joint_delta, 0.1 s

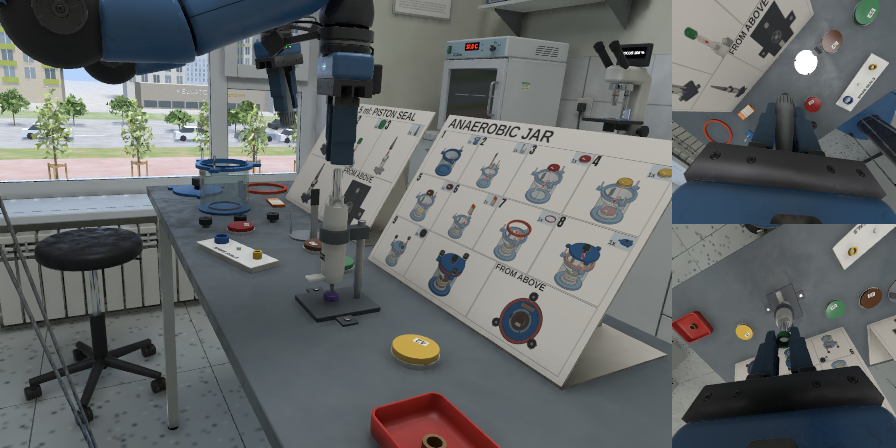R joints -15 26 87 0 -113 15, 562 -86 219, 0 0 -100, 0 100 0, 19. L joints 12 19 105 0 -114 124, 547 314 264, 17 3 -98, -68 -72 -14, 25. Torso joints 801. Base. Camera 403 -701 304, 24 93 -27, 97 -24 5

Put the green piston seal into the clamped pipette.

R499498498500505501481 L500500500500500500476 B500500500
